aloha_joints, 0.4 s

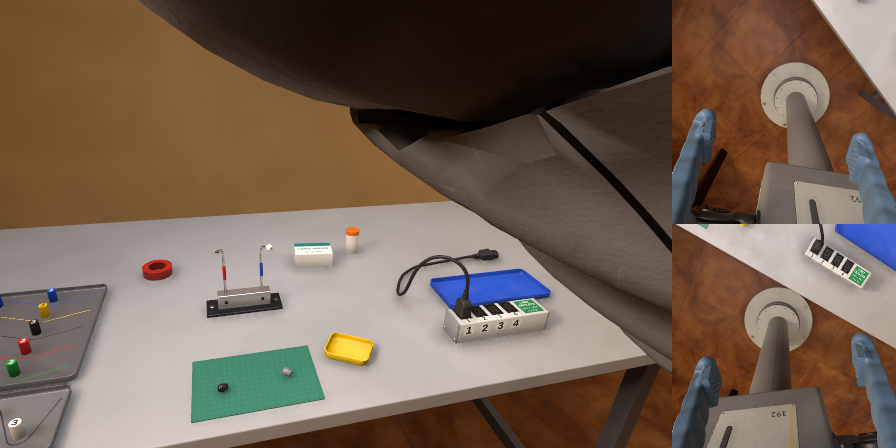R joints 129 31 -77 107 -99 138 -146, 327 -94 453, 0 0 -100, 2 -100 0, 124. L joints 134 42 -82 116 -92 134 -144, 304 152 434, 0 0 -100, 3 -100 0, 124. Camera 224 515 530, 54 -74 -40, -79 -61 4
[2.330, 0.731, -1.430, 2.031, -1.611, 2.336, -2.515, 1.00, 2.245, 0.539, -1.336, 1.872, -1.725, 2.414, -2.552, 1.00]

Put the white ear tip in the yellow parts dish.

[2.330, 0.730, -1.430, 2.030, -1.611, 2.336, -2.515, 1.00, 2.189, 0.567, -1.316, 1.890, -1.740, 2.350, -2.500, 0.68]
